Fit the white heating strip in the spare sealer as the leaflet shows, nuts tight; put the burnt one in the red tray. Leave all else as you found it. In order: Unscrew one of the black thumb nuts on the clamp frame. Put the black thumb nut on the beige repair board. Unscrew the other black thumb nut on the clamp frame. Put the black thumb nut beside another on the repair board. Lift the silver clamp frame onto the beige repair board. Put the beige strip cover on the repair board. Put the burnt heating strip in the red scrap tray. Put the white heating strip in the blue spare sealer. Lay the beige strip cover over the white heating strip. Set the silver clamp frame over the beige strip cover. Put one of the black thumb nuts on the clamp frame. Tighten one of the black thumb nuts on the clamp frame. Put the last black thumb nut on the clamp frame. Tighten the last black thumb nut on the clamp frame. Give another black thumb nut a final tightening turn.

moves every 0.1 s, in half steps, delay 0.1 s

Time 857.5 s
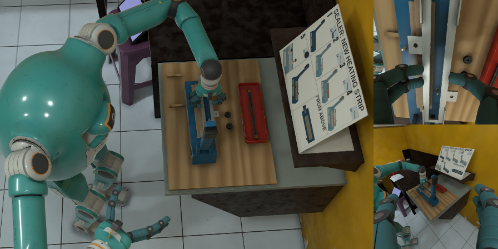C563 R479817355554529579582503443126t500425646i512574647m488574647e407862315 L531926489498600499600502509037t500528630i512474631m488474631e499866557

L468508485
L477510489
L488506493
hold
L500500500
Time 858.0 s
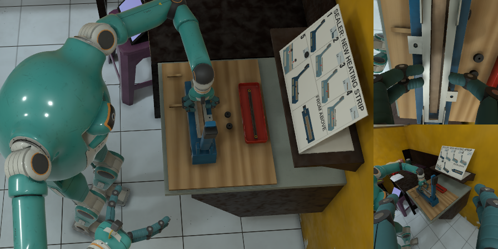C563 R479817354554529579582503443126t500425646i512574647m488574647e407862315 L524928486499600499600501510037t500528630i512474631m488474631e499868557

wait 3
L500502500
L500508500
L498510500
L498510500
L500510500
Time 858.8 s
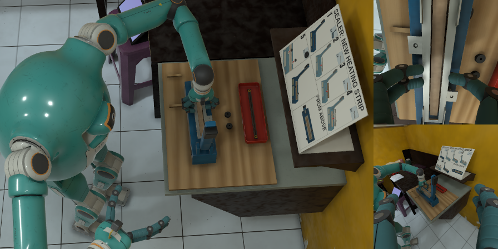C563 R479817354554529579582503443126t500425646i512574647m488574647e407862315 L524930486499600499600501510037t500528630i512474631m488474631e499869556

L500510500
L500510500
L500510500
hold
hold
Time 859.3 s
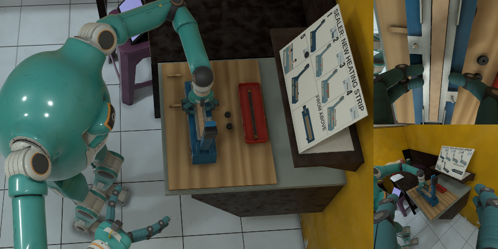C563 R479817355554529579582503443126t500425646i512574647m488574647e407862315 L524933486499600499600501510037t500528630i512474631m488474631e498871556

hold
L500500498t500494498i500504499m500505499
Lt500499500i500501500m500501500
Lt500502500i500498500m500498500
Lt500503500i500497500m500497500
Lt500505500i500495500m500495500
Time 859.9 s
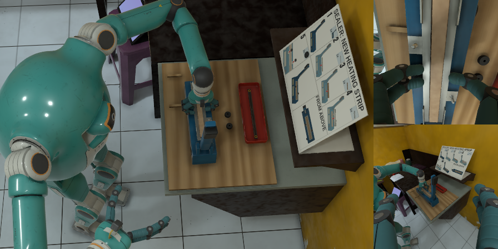C563 R479817355554529579582503443126t500425646i512574647m488574647e407862315 L524933486499600499600501510038t500529630i512474631m488474631e498871556

Lt500503500m500495500
hold
Lt500500499m500499499
L502490501
L504474501
